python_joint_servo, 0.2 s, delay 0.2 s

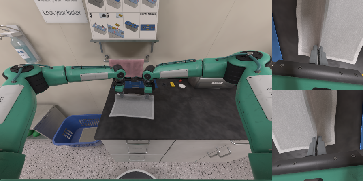R joints 104 23 -115 92 100 -69 -20, 621 -80 52, 5 0 -100, 100 -8 5, 4. L joints 96 28 -104 92 93 -77 -32, 632 108 53, 5 0 -100, -100 9 -5, 4. Torso joints 590. Base. Head 0 41. Camera 141 0 538, 75 0 -66, 0 -100 0
right.servo_j([1.816, 0.395, -2.008, 1.607, 1.747, -1.207, -0.351])
right.gripper.move(0.004)
left.servo_j([1.684, 0.486, -1.823, 1.598, 1.618, -1.350, -0.557])
left.gripper.move(0.004)
torso.move(0.590)
base.move(0.000, 0.000, 0.000)
head.move(0.002, 0.720)

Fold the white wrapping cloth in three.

right.servo_j([1.892, 0.424, -2.033, 1.765, 1.668, -1.161, -0.209])
right.gripper.move(0.000)
left.servo_j([1.746, 0.538, -1.845, 1.760, 1.553, -1.321, -0.436])
left.gripper.move(0.000)
